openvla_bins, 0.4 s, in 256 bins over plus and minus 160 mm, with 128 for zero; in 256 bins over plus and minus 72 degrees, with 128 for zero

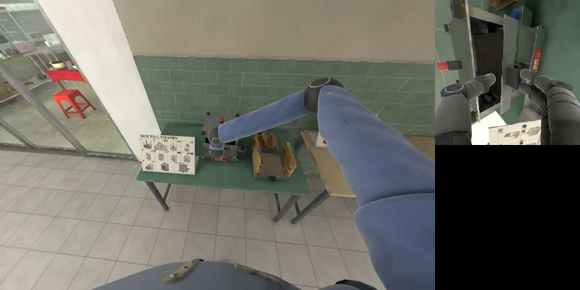R 16 11 1009, 7 -8 99, -7 99 9, 49, tips 0 -36 177, 15 34 178, -15 36 178. Base. Camera 976, 0 -70 -72

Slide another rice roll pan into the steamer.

127 117 132 156 130 127 79 128 128 128 128 128 128 128 126 128 128 128 128
